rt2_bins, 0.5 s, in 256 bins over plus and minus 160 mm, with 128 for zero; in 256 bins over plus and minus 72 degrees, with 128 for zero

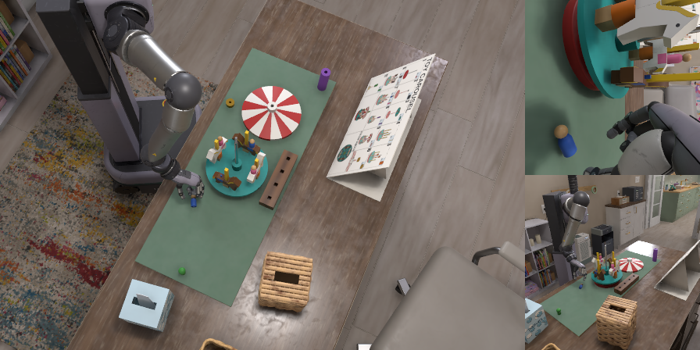R 203 -506 76, -1 -50 -87, 100 -1 -1, 26, tips 13 13 105, 13 65 106, 5 36 62, -8 34 55. Base. Camera 317 -1050 1671, 6 35 -93, 100 -9 4

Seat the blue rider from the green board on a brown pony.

0 128 128 127 128 128 128 173 128 128 128 128 128 128 128 128 128 128 128 128 128 128 128
